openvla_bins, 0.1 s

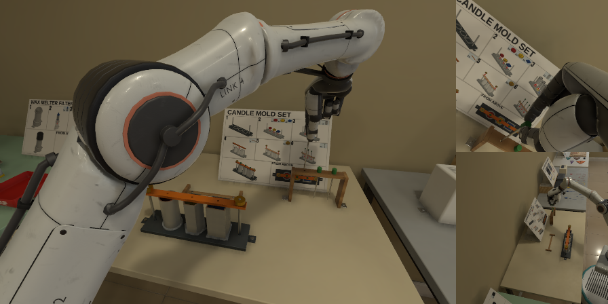R 250 -59 640, 4 87 49, 23 -49 84, 0, tips 21 50 176, 23 78 178, 9 64 89, -14 60 80, -31 59 73. Base. Camera 495, -2 -90 -44

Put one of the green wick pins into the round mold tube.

115 123 121 128 128 128 0 128 128 128 128 128 128 128 128 128 128 128 128 128 128 128 128 128 128
